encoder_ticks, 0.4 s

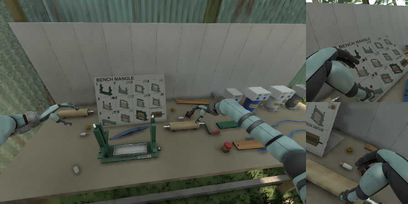R joints 49 54 -33 69 99 -58 31, 630 -296 94, -1 48 -88, 100 4 1, 63, tips 13 1 104, 18 77 105, 3 77 105. L joints 27 61 -7 85 133 -54 -10, 564 331 203, 22 -70 -68, -84 22 -50, 61, tips 13 -2 105, 18 -76 106, 4 -77 105. Torso joints 271. Base. Camera 136 -6 575, 81 -7 -59, -8 -100 1
2604,2664,1669,2838,3179,1390,2398,63,13,1,104,18,77,105,3,77,105,2357,2739,1973,3013,3556,1435,1937,61,13,-2,105,18,-76,106,4,-77,105,271,0,0,2048

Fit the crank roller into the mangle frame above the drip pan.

2606,2634,1658,2807,3154,1405,2382,63,13,2,105,18,77,106,3,78,105,2351,2737,1976,3012,3559,1430,1933,61,13,-2,105,18,-76,106,4,-76,105,272,0,0,2048
